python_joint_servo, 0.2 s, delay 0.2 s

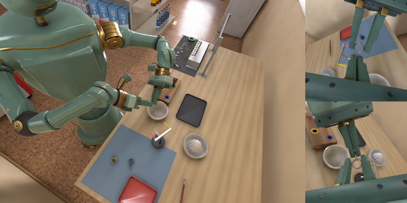R joints 78 -11 -67 86 -141 66 -54, 444 283 1019, 15 83 -55, 79 24 57, 23. L joints -14 65 36 133 -106 67 -77, 441 318 1007, 62 -55 -56, -77 -29 -57, 3. Torso joints 262. Camera 741 127 1528, -48 29 -83, 43 90 7
right.servo_j([1.358, -0.187, -1.176, 1.496, -2.464, 1.155, -0.945])
right.gripper.move(0.023)
left.servo_j([-0.244, 1.134, 0.630, 2.319, -1.856, 1.175, -1.342])
left.gripper.move(0.003)
torso.move(0.262)

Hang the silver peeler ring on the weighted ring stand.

right.servo_j([1.360, -0.188, -1.175, 1.493, -2.461, 1.157, -0.948])
right.gripper.move(0.033)
left.servo_j([-0.245, 1.134, 0.629, 2.321, -1.857, 1.176, -1.343])
left.gripper.move(0.000)
